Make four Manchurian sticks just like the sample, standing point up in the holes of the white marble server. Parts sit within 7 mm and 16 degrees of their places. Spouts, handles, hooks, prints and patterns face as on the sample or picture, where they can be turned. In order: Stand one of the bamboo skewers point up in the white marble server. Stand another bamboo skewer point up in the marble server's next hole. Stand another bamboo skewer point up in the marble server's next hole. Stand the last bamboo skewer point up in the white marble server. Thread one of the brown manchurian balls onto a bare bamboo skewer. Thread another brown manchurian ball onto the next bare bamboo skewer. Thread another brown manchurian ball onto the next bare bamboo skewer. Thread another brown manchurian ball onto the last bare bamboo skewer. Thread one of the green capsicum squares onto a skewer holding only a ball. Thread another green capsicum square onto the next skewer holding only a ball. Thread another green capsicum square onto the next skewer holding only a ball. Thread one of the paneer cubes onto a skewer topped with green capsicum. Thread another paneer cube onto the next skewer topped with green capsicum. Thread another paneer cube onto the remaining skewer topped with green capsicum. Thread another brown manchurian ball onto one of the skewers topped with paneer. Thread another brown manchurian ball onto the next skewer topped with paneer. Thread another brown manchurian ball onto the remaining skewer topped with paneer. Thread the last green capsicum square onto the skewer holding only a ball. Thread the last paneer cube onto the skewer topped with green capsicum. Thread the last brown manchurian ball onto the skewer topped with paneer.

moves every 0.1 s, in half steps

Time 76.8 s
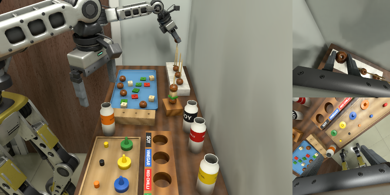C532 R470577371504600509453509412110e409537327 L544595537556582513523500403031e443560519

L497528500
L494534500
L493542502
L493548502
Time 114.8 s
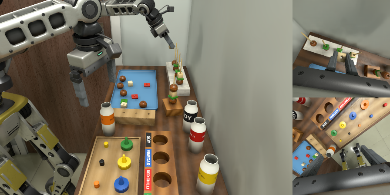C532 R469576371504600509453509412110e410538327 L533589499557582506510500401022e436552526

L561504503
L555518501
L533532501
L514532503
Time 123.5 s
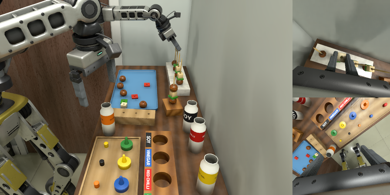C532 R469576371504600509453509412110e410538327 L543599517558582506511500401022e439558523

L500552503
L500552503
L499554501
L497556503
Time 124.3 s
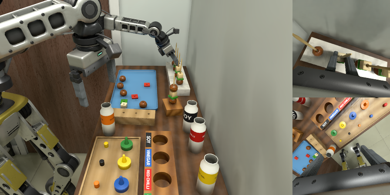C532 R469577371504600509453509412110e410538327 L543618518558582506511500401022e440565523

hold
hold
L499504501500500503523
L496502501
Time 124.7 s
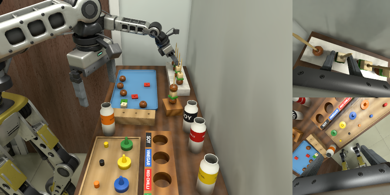C532 R470577371504600509453509412110e410538327 L542619518557582506511500401045e440565523

L480496497
L457492492500498500500
L437494475500486500500
L429498456500476500500
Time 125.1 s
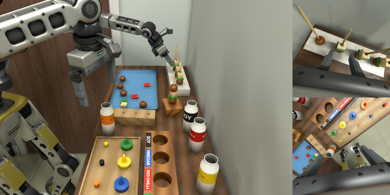C532 R470576371503600509453509412110e410538327 L532618514556582510517500402045e434564529

L437504433500470500500
L449508417500466500500
L458510406500464500500e532494467
L459512404499464501500e540494456
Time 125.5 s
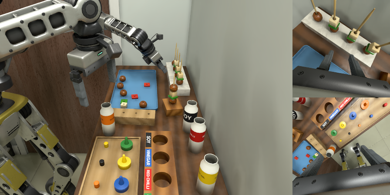C532 R470576371503600509453509412110e410538327 L521619496553582524541500409045e435563528

L460512406499466501500e544500448
L459512407500466500500e547500437
L458512406500466500500
L459512407500466500500
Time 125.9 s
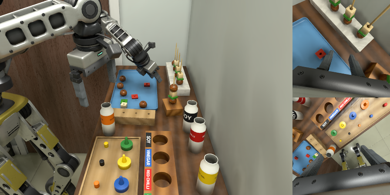C532 R470577371503600509453509412110e410538327 L512622475545582536563500422045e445562515

L460512406499466501500
L459512407499466501500
L459510407500466500500
L459512410500466500500
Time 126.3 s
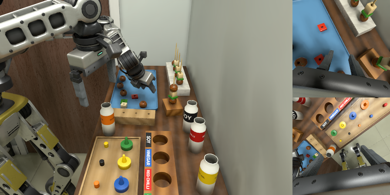C532 R470576371504600509453509412110e410538327 L503624455534582546581500441045e453565496

L463510420500470500500
L472508437500478500500
L484504465500488500500
hold
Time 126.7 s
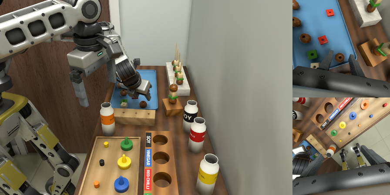C532 R470577371504600509453509412110e410538327 L498625444527582551588500453045e455568482

hold
hold
L503514500
L501528501
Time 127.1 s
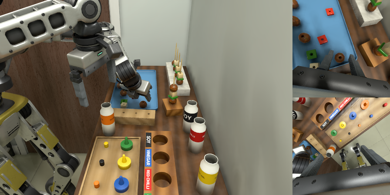C532 R470577371504600509453509412110e410538327 L498628444527582551588500453045e455569481

L501534501
L500532500
L500526500
L500518500
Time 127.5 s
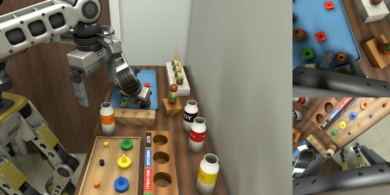C532 R470577371504600509453509412110e410538327 L498634444527582551588500453045e455572481

hold
hold
hold
L501500501499500501483
hold
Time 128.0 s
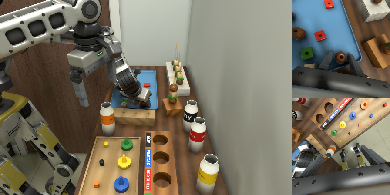C532 R470577371504600509453509412110e410538327 L498634444527582550588500453034e455573481

L500500500
hold
L500486500
L500464500501500499497
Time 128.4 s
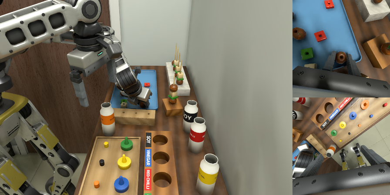C532 R470577371503600509453509412110e410538327 L498633444527582550588500453031e455572481

L507440507500506500497
L519422518500520500500
L533418532500530500500
L543424545500534500500e491450558
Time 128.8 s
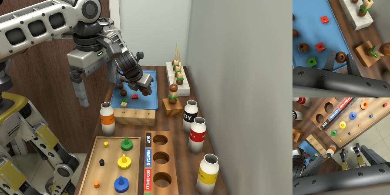C532 R470577371504600509453509412110e410538327 L502618448533582546581500442031e455564488

L552432553500534500500e487454560
L556436557500534500500
L557440559500534500500
L560440559500534500500
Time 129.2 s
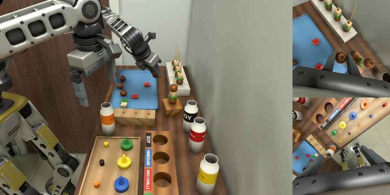C532 R470577371503600509453509412110e410538327 L514604460544582536564500423031e451556501

L560442559501536499500
L559442560501534499500
L553446554500532500500
L546454545500528500500
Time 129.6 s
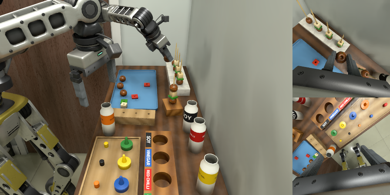C532 R470576371504600509453509412110e410538327 L526591473552582524542500409031e447552510

L532470531500518500500
L513486513500508500500
L503496503
hold
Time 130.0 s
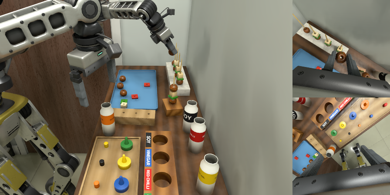C532 R470577371504600509453509412110e410538327 L531587477553582519534500406031e446552512

hold
L531502511
L558504520
L557518519
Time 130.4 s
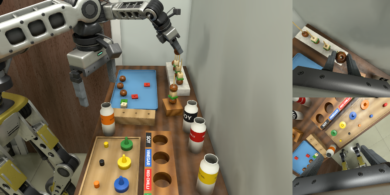C532 R470577371504600509453509412110e410538327 L539588479553582520534500406031e448552508

L540530514
L520532505
L507528501
L500528500
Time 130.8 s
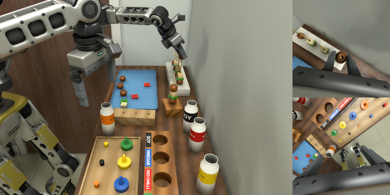C532 R470577371504600509453509412110e410538327 L542594481553582520534500406031e450555504

L500528500
L500536500500500500500
L499546501
L499552501
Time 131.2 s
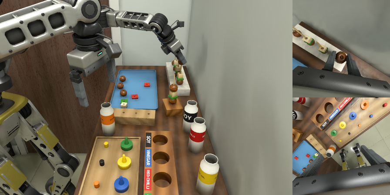C532 R469577371504600509453509412110e410538327 L542601481554582520534500406031e450558505

L499554501
L499556501
L499554501
L500536500
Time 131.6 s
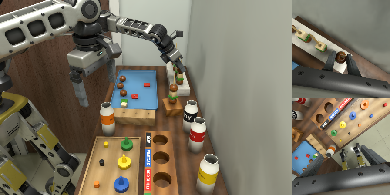C532 R469577371504600509453509412110e410538327 L542611481554582520534500406031e450562506

L500518500
hold
hold
L500504503499500501514
L496502501
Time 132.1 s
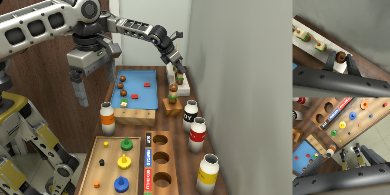C532 R469577371504600509453509412110e410538327 L542612480554582519534500406039e450563506

L480496495
L457492486e485484530
L432498481500504500500
L413510477501508501500
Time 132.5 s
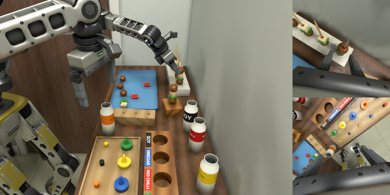C532 R470577371503600509453509412110e410538327 L533611478554582518533499406045e447561512

L404518479501512501500
L401524482500512500500
L399528483500510500500
L398530482499512501500
